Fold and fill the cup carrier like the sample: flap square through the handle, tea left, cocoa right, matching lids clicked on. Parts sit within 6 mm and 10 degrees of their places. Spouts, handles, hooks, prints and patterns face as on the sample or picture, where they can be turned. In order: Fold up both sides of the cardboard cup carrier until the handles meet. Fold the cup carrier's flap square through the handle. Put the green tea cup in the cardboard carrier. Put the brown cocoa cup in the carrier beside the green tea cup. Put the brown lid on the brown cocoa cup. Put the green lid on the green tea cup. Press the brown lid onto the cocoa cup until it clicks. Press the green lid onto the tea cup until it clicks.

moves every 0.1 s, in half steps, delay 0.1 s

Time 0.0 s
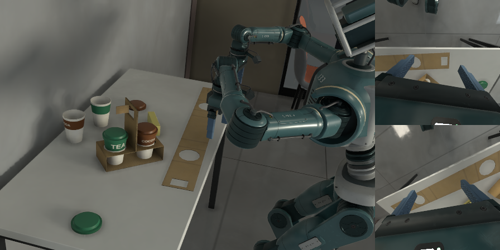C529 R555679649499600500453500412110e619634688 L532679556500600500453500412110e539634483

hold
B500499501
B500496504
B499491507
B499486511
B499482515
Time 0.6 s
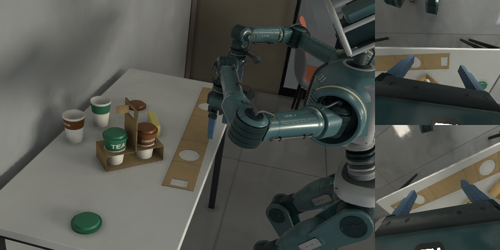C529 R555679649499600501454500411110e619634689 L533679556500600500454500411110e541634483

B499478518
B499474521
B498471524
B498468526
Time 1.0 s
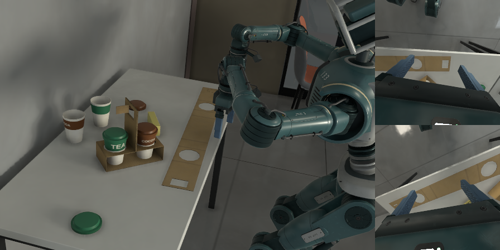C529 R556679653499600501459500409110e617634696 L538679558500600500459500409110e550634486

B498466528
B499464530
B499463531
B499462531
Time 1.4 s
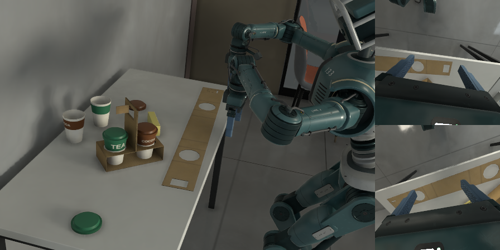C529 R556679657499600500467500406110e613634705 L547679562500600500467500406110e565634491

B498462531
B498462531
B498463531
B499464530
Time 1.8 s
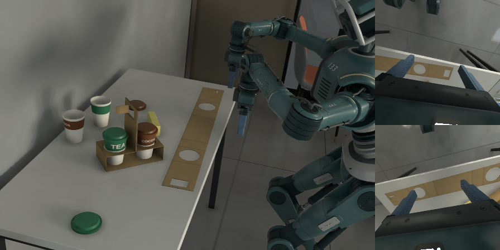C529 R556679663499600500476500403110e609634716 L555679568500600500475500403110e580634498

B499466528
B498469526
B498472523
B499475521
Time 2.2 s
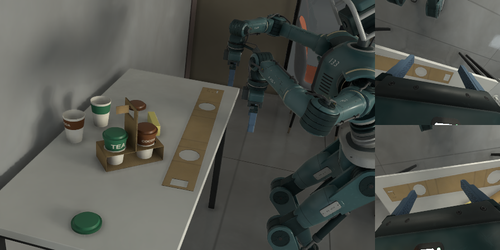C529 R555679668499600500484500401110e603634726 L563679573500600500484500401110e593634506

B499479518
B499483515
B499487511
B500491507
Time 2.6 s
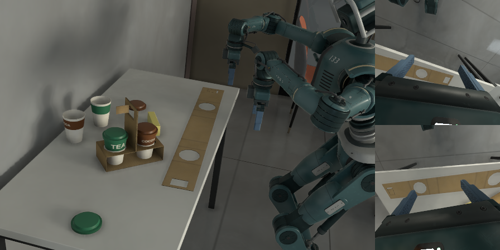C529 R554679671499600500489500401110e599634731 L567679576500600500489500401110e602634511

B500496503
hold
hold
hold
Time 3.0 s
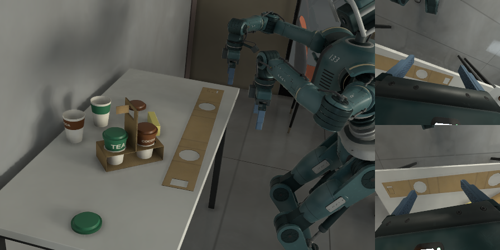C529 R554679672499600500491500400110e598634733 L568679577500600500491500400110e603634512

hold
R497506505500506500460 L491502503500494500460
R495514510500514500460 L481504506500488500460
R488528521500528500460 L466512511500478500460
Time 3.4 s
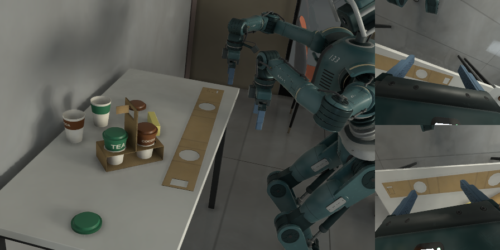C529 R554679672499600500489500401104e598634733 L568679578500600500492500400105e603634513

R483540527500542500460 L454520515500468500460
R483552533500554500460 L445534518500456500460
R485558537500562500500 L443544519500450500468
R485560539500566500500 L446552520500446500500
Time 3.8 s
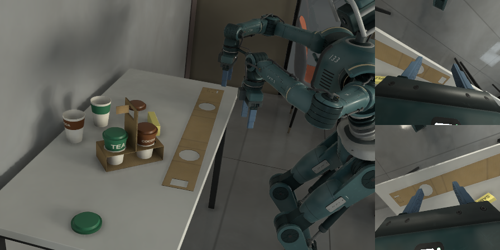C529 R551687678499600500461500408068e600638735 L559683580500600500515500401069e597635517

R487558538500566500500 L450556521500444500500
R491556537500566500500 L453560522501444502500
R494556538500566500500 L453562522501444502500e473518532
R495554537500566500500 L453564522500444500500e470518537
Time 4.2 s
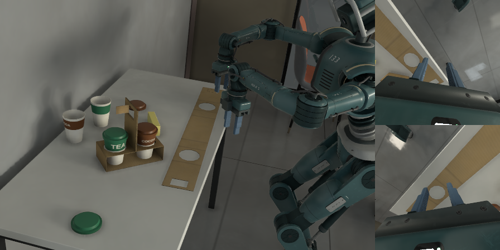C529 R548700686499600500422500437046e602644739 L547695585500600500554500416046e590640524

R497552537500566500500 L451564525500442500500
R498548539500564500500 L449562530501442502500
R501544540500564500500 L446558533501442502500
R502538539500558500500 L447550530500448500500
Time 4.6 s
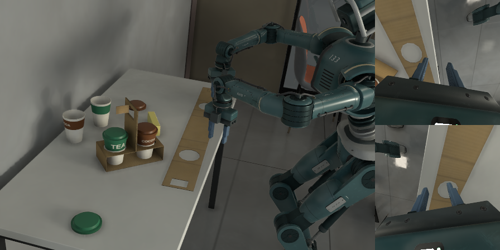C529 R547711694500600500402500481046e605649742 L537709590500600500584500446046e584645533

R502530533500548500500 L452540528500458500500
R503520522502534499500 L465526520501470502500
R502510512500520500500 L479516513501482502500
R502504506500508500500 L489506506501492502500
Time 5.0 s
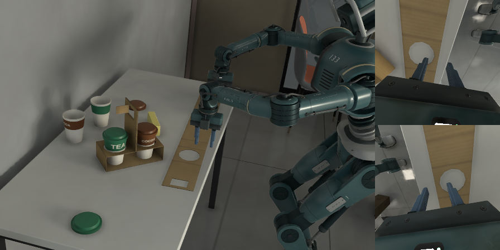C529 R548718701500600500401500515046e609652744 L528717595501600500596499473046e579650544

hold
L500500500500500500500
R500500500500500500500
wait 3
R500508500500500500484 L501508497500500500484
R501520502e500500500 L501520496
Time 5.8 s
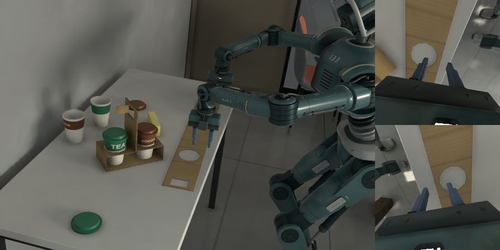C529 R548719702500600500402500521046e609652745 L526719597500600500598500479046e578651546

R501534504 L503538495e502508499
R499542503 L504548494e504514499
R501542502 L503544495
R500534500 L501536497
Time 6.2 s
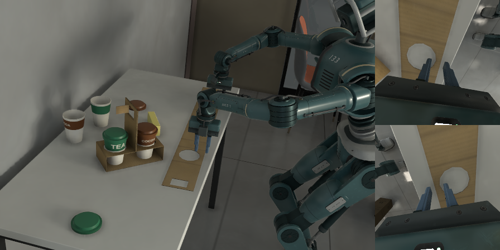C529 R548725703500600500402500521030e609654744 L526726596500600500598500479030e579653546

R502524499 L502526499
R500514500 L500516500
hold
hold
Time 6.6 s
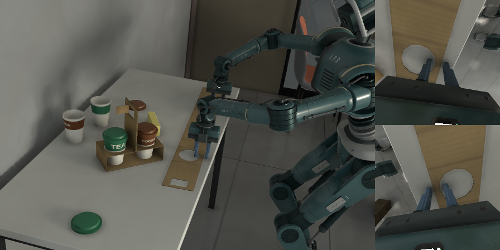C529 R548730703499600500402499521030e608656743 L526730595500600500598500479030e579656546

R502510499499500498495 L502510499500500500495
hold
R503508501499500498495 L500508500
L498508501500500500495
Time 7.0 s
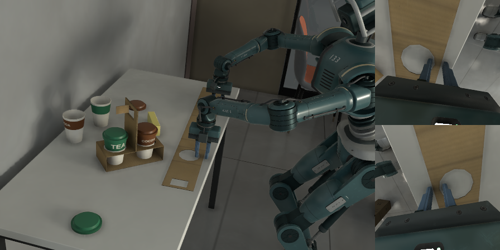C529 R548730703499600500402499521025e608656743 L527730595500600500598500479026e579656546

R502508499499500498495
L500508500500502500495
R502508499499500498495
L498508501500500500495
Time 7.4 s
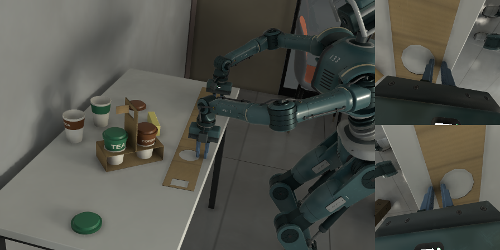C529 R548730703499600500402499521018e608656743 L527730595500600500598500479018e579656546

R504508501
L500508500500500500495
R504508501499500498495 L500508500
hold
L500508500502502499505
hold
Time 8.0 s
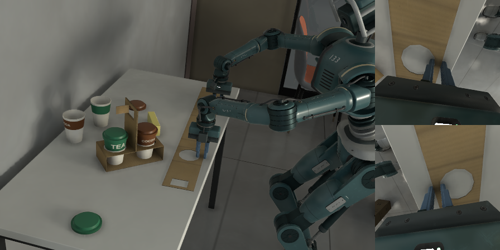C529 R548730703499600500402499521017e609656744 L526730595500600500598500479017e579656546

hold
R504504499489500499500 L500504500511500496500
R504502499475500502500 L500500500525500494500
R504498499460500507500 L501498502539500491500
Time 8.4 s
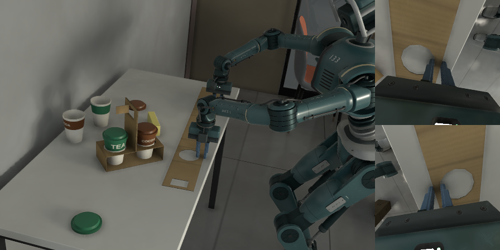C529 R548730703499600497402499521017e609656744 L526730595501600503598500479017e579656545

R503496497448498509500 L499494503551502489500
R501496497444498510500 L499494503558502489500
R499496498447498511500 L499496503554500491500
R499496498465500509500 L501496502536500494500
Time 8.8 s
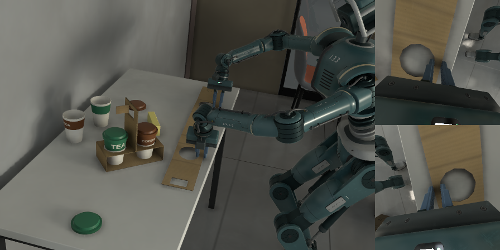C529 R548729702494595469402501521017e619659751 L526729595507595531598500479017e584662538

R500498500 L500496500512502498500
R500500500518500496500 L500496500480502504505e487478506
R500498500541500491500 L500496500456502508500
R499488496553498489500 L499488503447502511500
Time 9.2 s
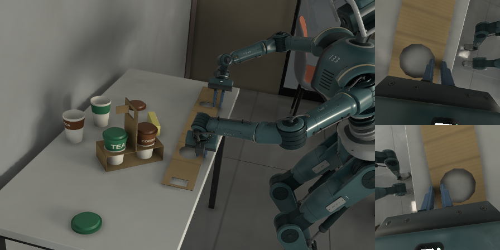C529 R548728702490589455402500521017e622660752 L527729596509589545598500480017e586664536

R500482494555498488500 L500484506445504512500
R499480492555498488505 L499482509445504512500
R501480489555498488500 L498482513445504512500e466460568
R499482485555498488500 L499484517447504511500
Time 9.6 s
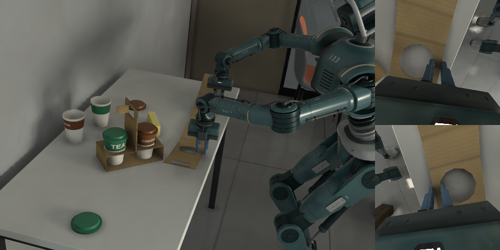C529 R548726702498599490403500523017e610655745 L526726596502599510598500479017e580655544

R498484480553498489500 L501484521447504511500
R492484471547498491500 L505486528453502509500
R491484465537498492500 L509486535460502507500
R494490468520498496500 L509490533480502502500
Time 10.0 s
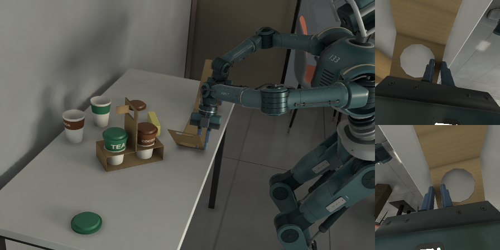C529 R548722700509593535403500524017e596651730 L526722598491593465598501478017e574649561

R496496476498498501500 L506500523502502499500
R499506492471500508500 L500512506527502493500
R503512503451500512500 L496520493549502488505
R506518511441500513500 L492526488558502485500e519516412
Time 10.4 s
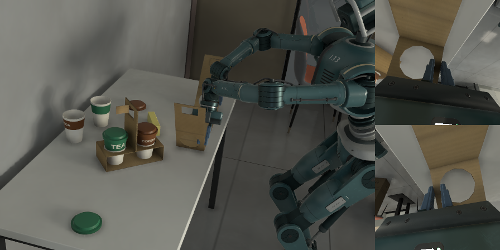C529 R548721698509591540403499524017e594651727 L526720601490591460597500477016e573649565

R506520511443502513500e566510579 L490530489556502486505
R503516509455502511500 L491528490545502489500
R503512508468502506500 L494524494532502494500
R501506504484502503505 L497518497516500497500
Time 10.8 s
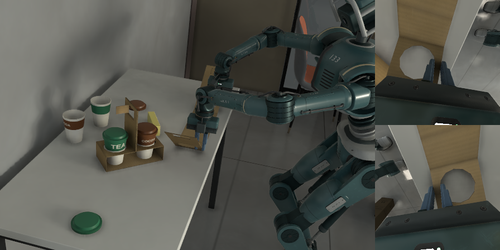C529 R549724700501600505403499524016e608653743 L524723598499600495597500476016e577652549

hold
R498500501500500500500
hold
hold
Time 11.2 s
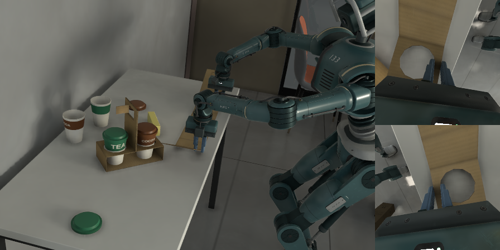C529 R549725701498600494403500525016e611654746 L524725597501600506597500475016e579654547

R500502500
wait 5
R500502500
hold
hold
R498502501
hold
R498502501500500500540 L500508500498500501540
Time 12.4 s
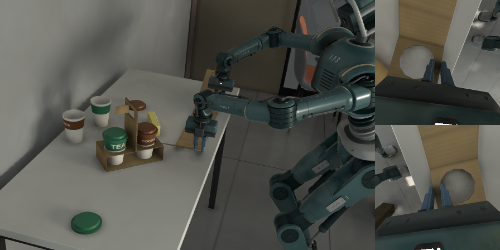C529 R549725701498600494403500525016e611654746 L524725597501600506597500475016e579654547

R500500500500500500540 L500508500498500501540
R500496500500500500540 L498500501498500501540
R500482500500502500540 L500482500500500500540
R499468504500504500540 L499466496501504502540
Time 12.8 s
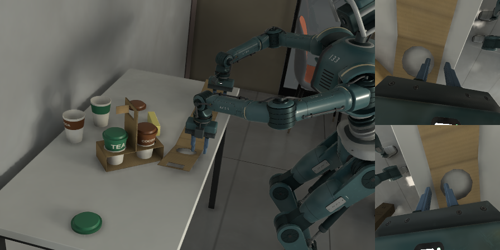C529 R549725701498600494403500525036e611654746 L524726597501600505597500475039e578654547

R497456516496514501540 L498456486506512504540
R493448530492526501538 L496450474509522510535
R490448546487542500500 L490448457514536516500
R488452559484556501500 L488452445518548522500
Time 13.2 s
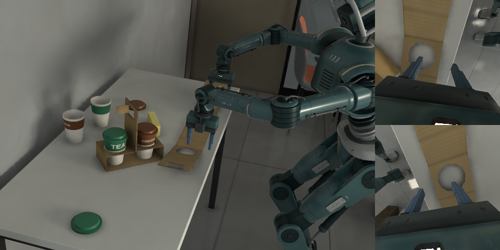C529 R549716704497600491406500535072e613651749 L523717594498600509594505467075e580651541

R487454570479562501500 L488454437519554525500e543486427
R486454572478564499500 L488456437518556530500
R486456572477566495500 L485456435516556535500
R486456572475564494500 L487456435514554535500
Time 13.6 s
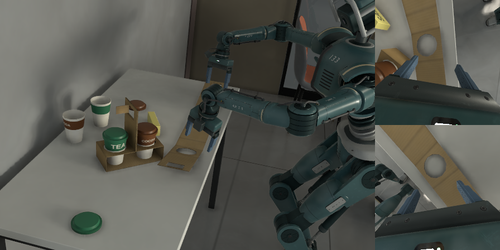C529 R546707716491598481426507567092e622649755 L521708583488597523576523440092e589648526

R486456572474564492500 L486454433511554539500
R486456572473564490500 L487456435509552541500
R486454572472562486500 L486454433508550544500
R485454570470558485500 L487456435506548544500
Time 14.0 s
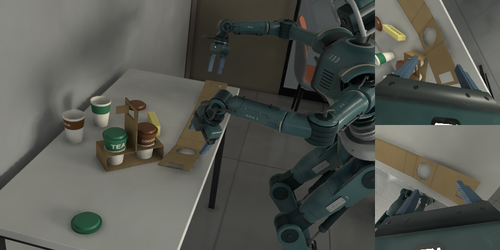C529 R543696734483593467472528592092e628647758 L518697568473587541532548418092e600649515

R487460563472552486500 L487458441504544543500
R488466554477546487500 L489464449502536537500
R492476539484532489500 L492474465501524527500
R496486525489518493500 L495486478500516519500
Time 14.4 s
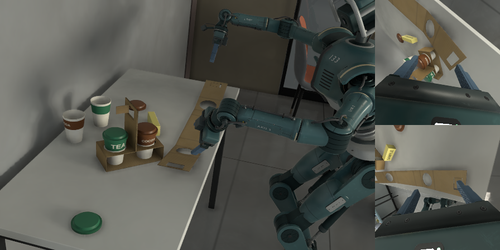C529 R541688746478587456508546588092e627646757 L515689556465577553493554416092e608650509

R497494511495508497500 L499496490
hold
hold
hold
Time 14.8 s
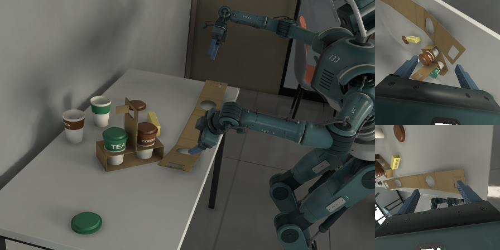C529 R540685751476585453521552583092e626645757 L515686552461573557479553418092e609650508

hold
R501512502 L498508501
R501524502501502502500e505500503 L498518501e500500500
R501544502 L496534501e499506503
R500560500 L496546501e497510503
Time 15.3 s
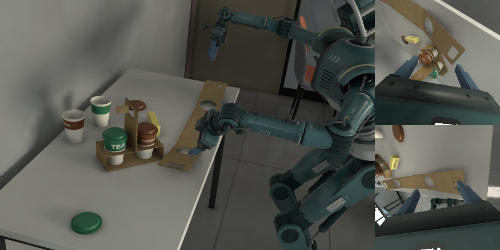C529 R540688751475585453521552583092e626645757 L515688552462573557479553418092e609650508

R501574502501502502500 L494558502
R501578502499502504500 L494560502
R501576502499502504500 L495560504
R500574500 L493558504
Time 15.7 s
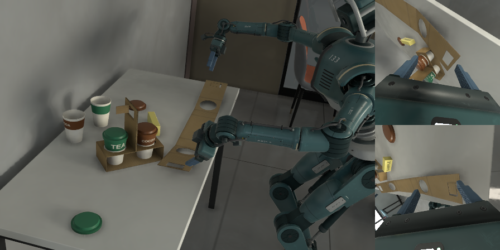C529 R540702751473584453521552583092e627650757 L514699552462573557479553418092e608654509

R496564495499502503500 L490554509
R495552491 L488548515
R492540488 L485538520
R491530486 L486530521
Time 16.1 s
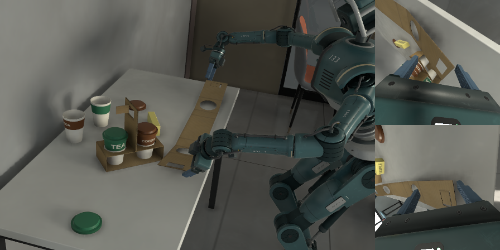C529 R540716750471584453521553582092e626656756 L512710554462573557479553418092e606659512

R492520490 L489522518
R496512493 L493514511
L496506506
hold
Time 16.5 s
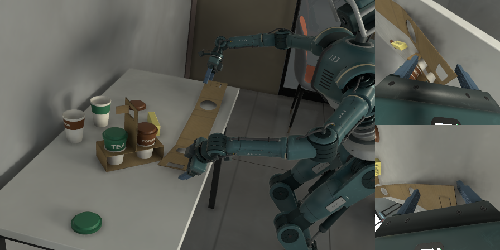C529 R538721748471584453521553582092e624658754 L509716558462573557479553418092e603661515

R500500500 L500500500
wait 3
R500498500
hold
hold
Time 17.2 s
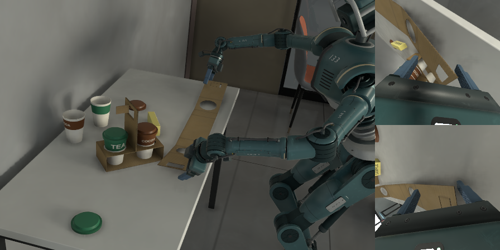C529 R538721748471584453521553582092e624658754 L509716558462573557479553418092e602661516

hold
R499488498502500499460 L501490502500500500460
R498472494504500499460 L502476506498500501460
R499450490504500499460 L504456511496502501460e503472491
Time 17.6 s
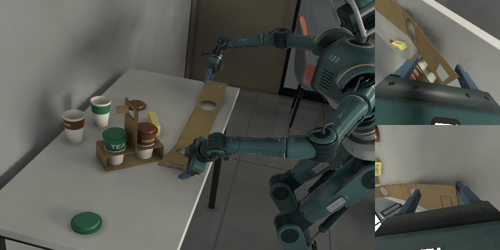C529 R538719748471584454521552582083e625658755 L509714558462573556479553418087e603661515

R498432486506500498460 L506444519494502502460
R496424480508500499460 L506436525492500503460
R494426475508500499460 L507438527492500503460
R491428467506500498460 L508438531494500502460
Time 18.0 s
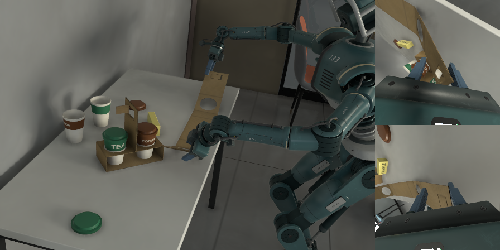C529 R537707745472586458522549585052e627652757 L510704562461575554478549416056e603655513

R490430463506500498460 L510442537494500500460
R488432458506500498466 L511444539492500501462
R487436456506500498500 L512446542492500503500
R487442447506498498500e478472490 L513450546494500502500
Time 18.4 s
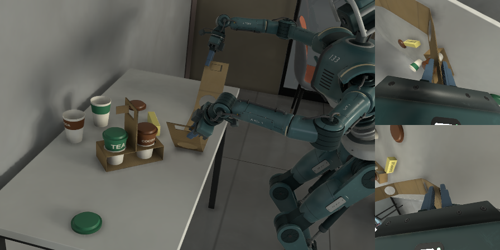C529 R535690736473589462523544587012e626646757 L512690570460577549477543413015e603650513

R486446444506500498500 L512454549494500502500
R486450444508500497500 L513458551494502502500
R484454446508500497500 L514460550494502502500
R487464456 L511470539494502502500
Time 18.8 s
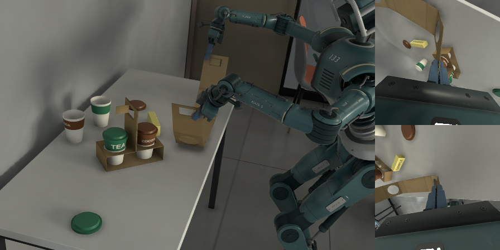C529 R532679724474591467523539589001e620641754 L515680581458579545477539411002e600646515

R492476471502502499500 L506480525e490484508
R496490487 L504490513
R498498494
hold
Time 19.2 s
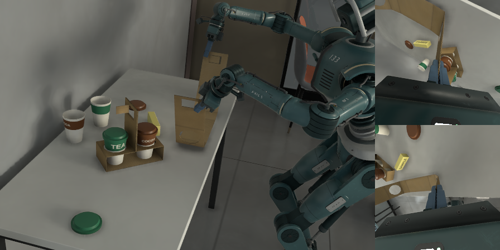C529 R531674719475592469523537590001e617638751 L516676585458579544477537410001e598643516

hold
hold
hold
R496496489502502499500 L504500513498504501500
R493490473504502499500 L510498530496504501500
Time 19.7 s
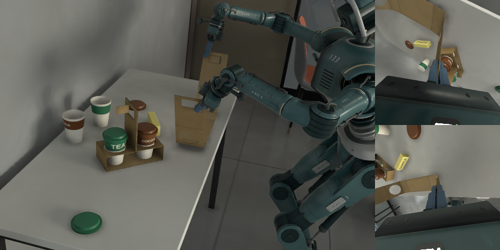C529 R531674719475592469523537590001e617638751 L516676586458579544477537410001e598643516

R489480449506502498500 L519496557494502502500
R487474429509502497500 L526496578491502503500
R484474413511502496500 L528496592488504502500
R479480406509502497500 L528496598491504503500
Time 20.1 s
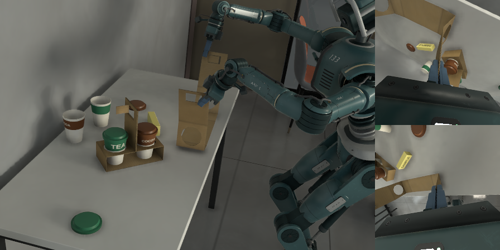C529 R528670706476594475523531592001e611636747 L520676599456582538477531408001e594642521

R476490403508502497500e449476441 L529500600491504503500e456478557
R474498401508502497500 L529502600492504503500e457476567
R474508401506502498500 L529508600492504503500e458492571
R475520405504502499500 L528520596494504502500e463502571
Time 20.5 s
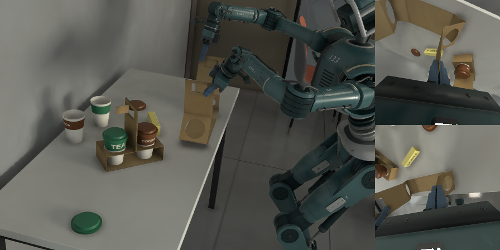C529 R523668685478596481524524594001e600631734 L526676620455583531477523405001e584637534

R476540413502502499500 L526538591e468510569
R477556423 L524552578498506501500
R481556441500504500500 L519540559
R485550461 L515514539498506501500
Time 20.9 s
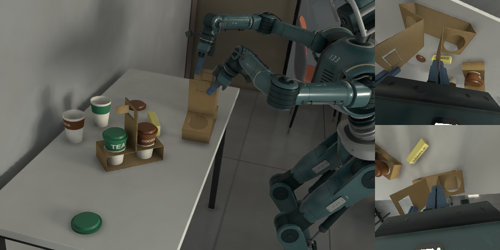C529 R519677667479597484523521595001e591632721 L530684638454584528477519405002e577639549

R490532482 L512472517498506501500
R492516496 L507440502496504501500
R493504504 L507440496496504501500
L507458496
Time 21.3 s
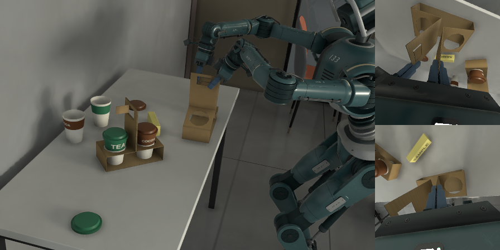C529 R518682662479596484523521595001e589635716 L531676641453584526476517404002e575636554

L506480498
L506494498
hold
hold
